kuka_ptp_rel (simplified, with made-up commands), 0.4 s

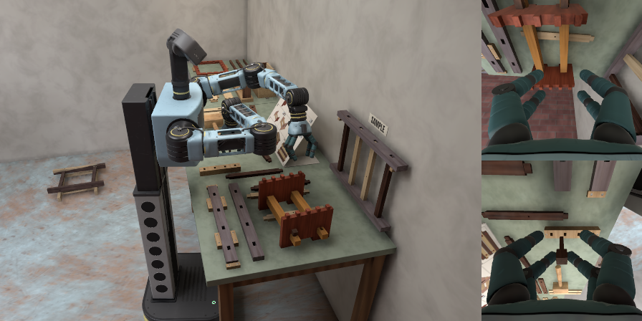R joints 90 -2 -91 114 -93 78 104, 230 129 182, -4 19 -98, -98 -21 0, 52, tips 18 -34 131, 19 34 131, -19 14 129, -19 -15 129. L joints 104 9 -95 77 -74 70 83, 504 -92 272, 10 -34 -94, 96 28 0, 52, tips 19 34 131, 19 -34 131, -19 -35 131, -19 34 131. Torso joints 715. Base. Camera 253 -1308 1010, 1 85 -53, 100 -2 0

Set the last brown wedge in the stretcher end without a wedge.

R: PTP_REL {A1 2.84, A2 18.63, A3 10.33, A4 8.35, A5 11.52, A6 6.56, A7 -9.87}
R: GRIP(51.9)
L: GRIP(51.9)
